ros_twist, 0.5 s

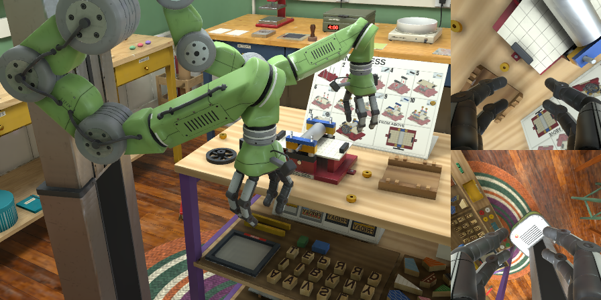R 343 -192 196, 0 0 -100, -65 -76 0, 48, tips 18 -32 146, 18 32 147, -18 32 146, -18 -32 147. L 539 388 153, 6 4 -100, -43 90 1, 52, tips 18 34 146, 18 -35 146, -18 -34 146, -18 34 147. Base. Camera 479 -991 715, -22 87 -43, 97 22 -4

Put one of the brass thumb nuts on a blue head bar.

right_twist: {linear: {x: -0.001, y: 0.000, z: 0.000}, angular: {x: 0.00, y: 0.00, z: 0.00}}
right_gripper: {position: 0.048}
right_thumb: {thumb_x: 0.000, thumb_y: 0.000, thumb_z: 0.000}
right_index: {index_x: 0.000, index_y: 0.000, index_z: 0.000}
right_middle: {middle_x: 0.000, middle_y: 0.000, middle_z: 0.000}
right_ring: {ring_x: 0.000, ring_y: 0.000, ring_z: 0.000}
left_twist: {linear: {x: 0.072, y: -0.076, z: -0.191}, angular: {x: 0.03, y: -0.05, z: 0.59}}
left_gripper: {position: 0.052}
left_thumb: {thumb_x: 0.000, thumb_y: 0.000, thumb_z: 0.000}
left_index: {index_x: 0.000, index_y: 0.000, index_z: 0.000}
left_middle: {middle_x: 0.000, middle_y: 0.000, middle_z: 0.000}
left_ring: {ring_x: 0.000, ring_y: 0.000, ring_z: 0.000}
cmd_vel: {linear: {x: 0.000, y: 0.000}, angular: {z: 0.000}}
